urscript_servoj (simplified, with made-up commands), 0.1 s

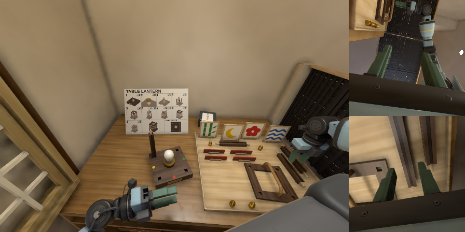R joints 72 90 -84 75 95 -71 3, 301 -697 931, -2 0 -100, -33 -94 1, 38. L joints 18 16 -38 112 -85 52 23, 294 -81 1007, -7 -100 0, 0 0 100, 52. Torso joints 511. Base. Camera 105 -26 1454, 78 -25 -57, -30 -95 0
right: servoj([1.2576, 1.5758, -1.4691, 1.3054, 1.6647, -1.2306, 0.0556])
right: rq_move(166)
left: servoj([0.3201, 0.2840, -0.6700, 1.9592, -1.4841, 0.9163, 0.4023])
left: rq_move(135)
set_torso([0.511])
set_base([0.000, 0.000, 0.0000])

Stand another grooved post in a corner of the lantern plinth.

right: servoj([1.2500, 1.5454, -1.4716, 1.2682, 1.6669, -1.2211, 0.0518])
left: servoj([0.3209, 0.2832, -0.6699, 1.9576, -1.4836, 0.9167, 0.4021])
set_base([0.000, 0.000, -0.0003])
